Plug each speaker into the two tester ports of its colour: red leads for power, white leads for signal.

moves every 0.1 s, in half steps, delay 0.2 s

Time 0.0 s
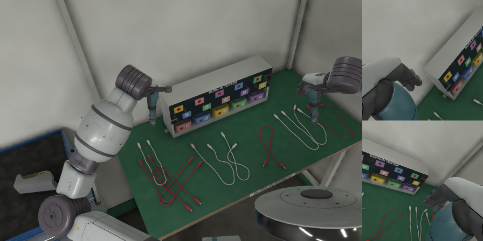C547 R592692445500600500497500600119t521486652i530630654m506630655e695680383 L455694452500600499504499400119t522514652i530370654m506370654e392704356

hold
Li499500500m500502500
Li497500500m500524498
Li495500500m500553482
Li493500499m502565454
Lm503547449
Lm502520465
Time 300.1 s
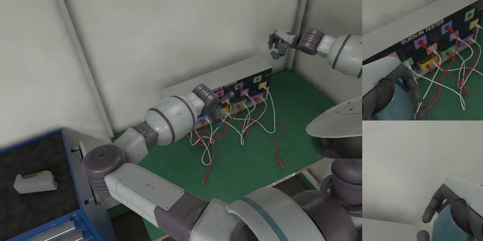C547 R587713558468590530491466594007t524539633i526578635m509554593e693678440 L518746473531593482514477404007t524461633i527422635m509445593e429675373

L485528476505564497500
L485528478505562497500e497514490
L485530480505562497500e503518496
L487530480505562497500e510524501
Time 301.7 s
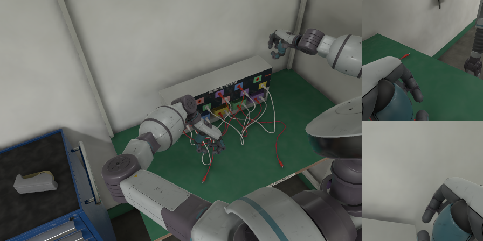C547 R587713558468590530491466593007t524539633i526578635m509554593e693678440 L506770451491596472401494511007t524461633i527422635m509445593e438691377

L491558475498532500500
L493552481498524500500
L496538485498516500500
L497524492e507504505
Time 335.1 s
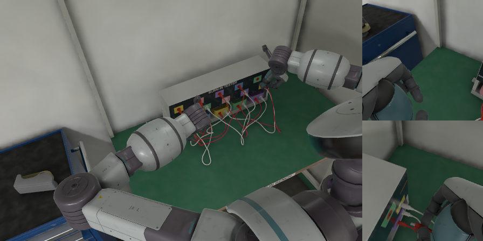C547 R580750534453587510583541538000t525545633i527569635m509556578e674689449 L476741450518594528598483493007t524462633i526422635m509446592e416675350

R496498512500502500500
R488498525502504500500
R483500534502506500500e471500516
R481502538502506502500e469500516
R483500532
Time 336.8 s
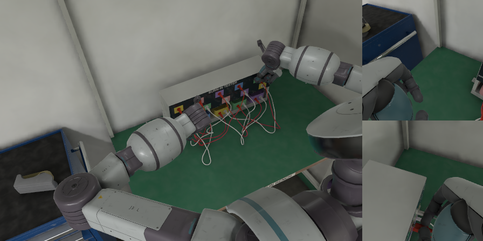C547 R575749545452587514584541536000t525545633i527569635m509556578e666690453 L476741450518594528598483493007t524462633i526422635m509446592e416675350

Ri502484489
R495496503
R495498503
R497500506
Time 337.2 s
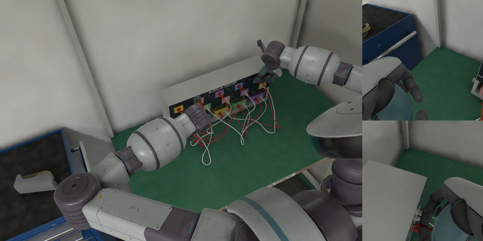C547 R575749545452587514584541536000t524546633i528569635m509556578e665690453 L476741450518594528598483493007t524462633i526422635m509446592e416675350

R497500508
R495500509
R494500513
R494500515
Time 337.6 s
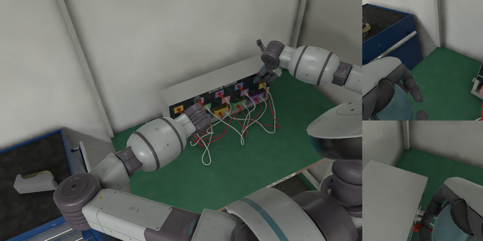C547 R575749545452587514584541536000t524546633i527569635m509556578e665690453 L476741449518594528598483493007t524462633i526422635m509446592e416675350

R494500513
hold
R497498510
hold
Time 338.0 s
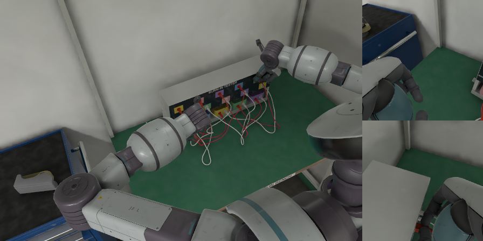C547 R574749546452587514584541536000t524546633i527569635m509556578e664690454 L476741449518594528598483493007t524462633i526422635m509446592e416675350

hold
R500502502
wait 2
R497502504
R500500500500500500500
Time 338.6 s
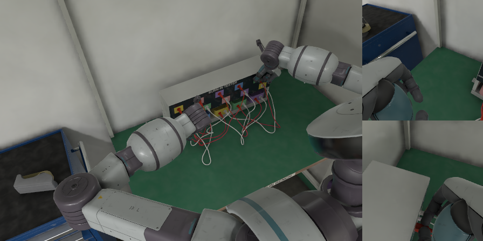C547 R574749546452586514584541536000t524546633i527569635m509556578e664690453 L476741450518594528598483493007t524462633i526422635m509446592e416675350

hold
hold
R500500502
R500500500
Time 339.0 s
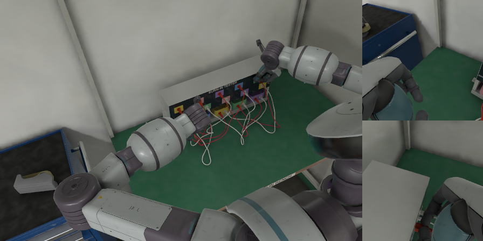C547 R574750546452586514584541536000t525546633i527569635m509556578e664690453 L476741450518594528598483493007t524462633i526422635m509446592e416675350

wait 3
Rt503512494i503487492
R499498506t501505498i501495497
R497496510t499500500i499500500
R496496512t499499500i498501500
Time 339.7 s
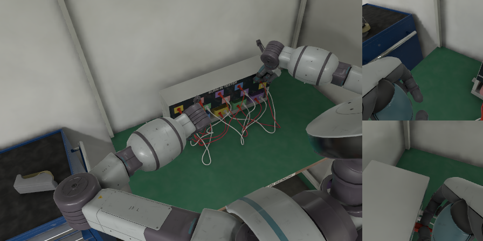C547 R574750546452587514584541536000t525546633i529569635m509556578e664690453 L476741450518594528598483493007t524462633i526422635m509446592e416675350

hold
R497502504t501498500i500501500
Rt501497500i500503500
Rt501492501i499508500m500499504
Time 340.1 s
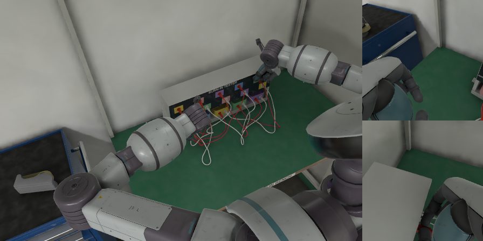C547 R574749548452586514584541536000t524545633i527570636m509556578e663690454 L476741450518594528598483493007t524462633i526422635m509446592e416675350

Rt500492500i499509499m500500507
Rt499495500i499506500m500500507
Rt499499500m500500507
Rm500499506
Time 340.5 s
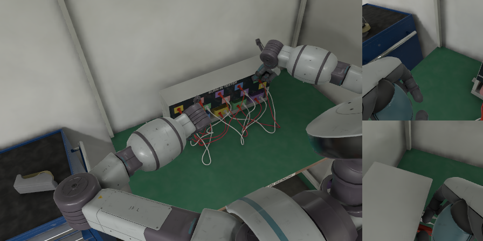C547 R574749548452586514584541536010t525537633i526579635m509555584e663690454 L476741450518594528598483493007t524462633i526422635m509446592e416675350

Rm500499506
R500498498
R501498496
R503500496
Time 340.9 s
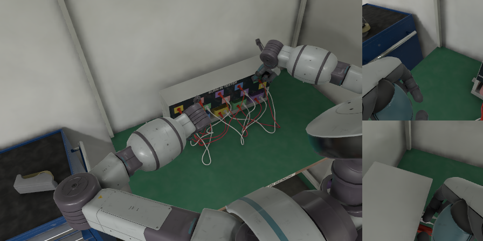C547 R574749548452587514584541536010t524537633i526580636m509554592e663690454 L476741450518594528598483493007t524462633i526422635m509446592e416675350

R503500496
R505496497
R505492497
R509486495
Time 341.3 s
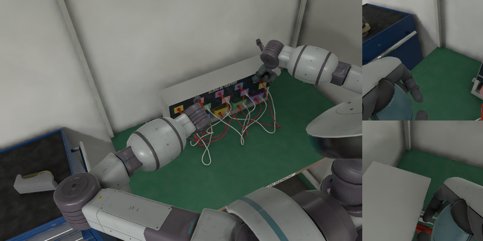C547 R574749547452586514584541536010t524537633i526580636m509554593e664690454 L476741450518594528598483493007t524462633i526422635m509446592e416675350

R509480491
R511474479500498498500
R511468465500492498500
R511468449501484496500
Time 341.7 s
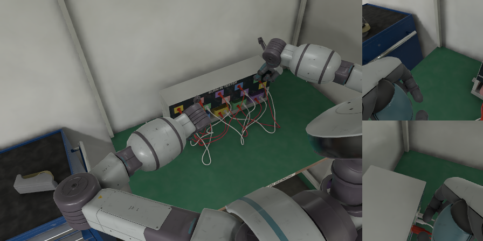C547 R576746545452587514584541536010t524537633i526580636m509554593e666689453 L476741450518594528598483493007t524462633i526422635m509446592e416675350

R507470436501474494500
R502478426501464492500e551476479
R497484419503454492500e554474477
R492488416505446491500
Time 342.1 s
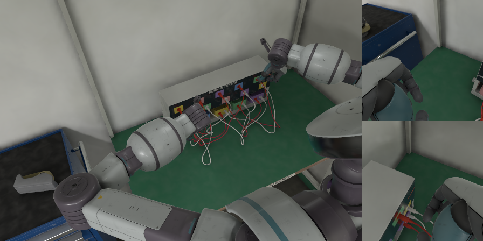C547 R578739534454588509579537548010t524537633i526580636m509554593e674686450 L476741450518594528598483493007t524462633i526422635m509446592e416675350

R490494414507442491500
R490494416509440491500
R492496416509440493500
R490498416509442495500
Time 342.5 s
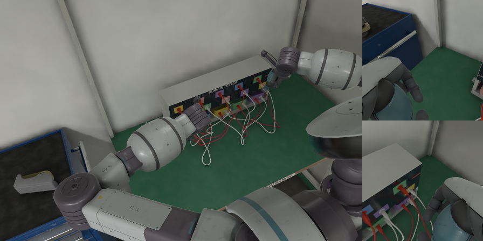C547 R576737518458591498561530573010t524537633i526580636m509554593e685682445 L476741450518594528598483493007t524462633i526422635m509446592e416675350

R489498420509448495500
R490498430506456497500e533480478
R492498444506466499500
R495500461504476501500
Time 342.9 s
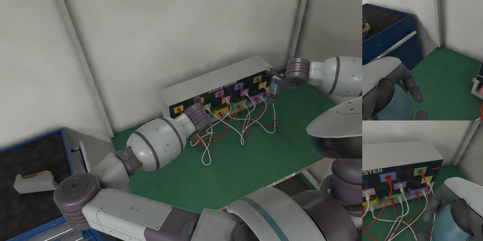C547 R575737500466594489528521594010t524537633i526580636m509554593e694679439 L476741450518594528598483493007t524462633i526422635m509446592e416675350

R498502473502486500500
R499500490500494500500
R498498498
hold
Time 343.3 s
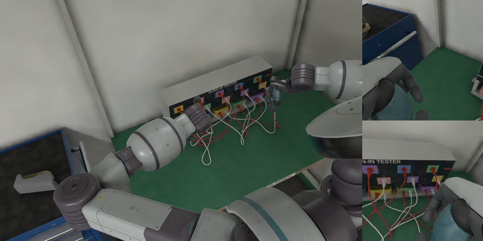C547 R574737490470594487510517598010t524537633i526580636m509554593e698677436 L476741450518594528598483493007t524462633i526422635m509446592e416675350

hold
hold
hold
hold
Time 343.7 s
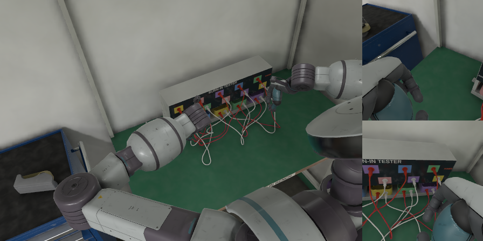C547 R573737490470594486509517598010t524537633i526580636m509554593e699677436 L476741450518594528598483493007t524462633i526422635m509446592e416675350

hold
hold
hold
hold
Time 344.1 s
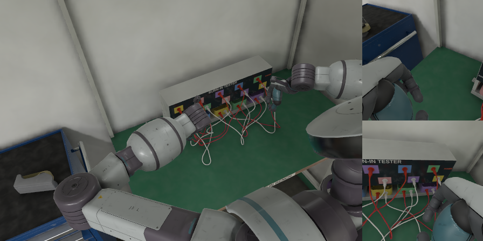C547 R574737490470594486509517598010t524537633i526580636m509554593e699677436 L476741450518594528598483493007t524462633i526422635m509446592e416675350

hold
hold
hold
hold
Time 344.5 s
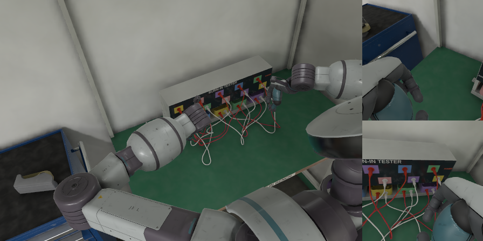C547 R574737490470594486509517598010t524537633i526580636m509554593e699677436 L476741450518594528598483493007t524462633i526422635m509446592e416675350

done
